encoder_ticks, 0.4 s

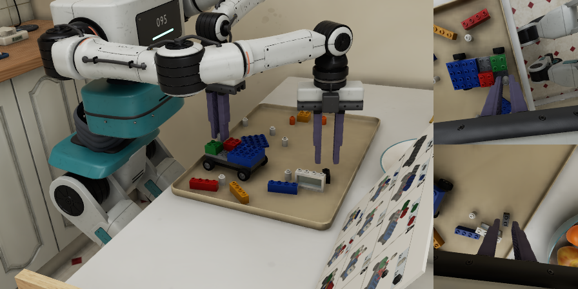R joints 91 13 -89 61 -90 91 -57, 573 -82 813, 0 0 -100, 97 26 0, 26. L joints 107 3 -101 108 104 -76 0, 308 -53 821, 0 0 -100, -98 20 0, 14. Torso joints 237. Base. Camera 744 -976 1310, -39 80 -45, 91 40 -7
3078,2196,1037,2742,1020,3087,1398,26,3265,2081,902,3274,3227,1187,2049,14,237,0,0,2048

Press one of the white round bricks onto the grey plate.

3078,2196,1037,2741,1021,3087,1397,26,3259,2080,896,3274,3220,1192,2049,0,237,0,0,2048
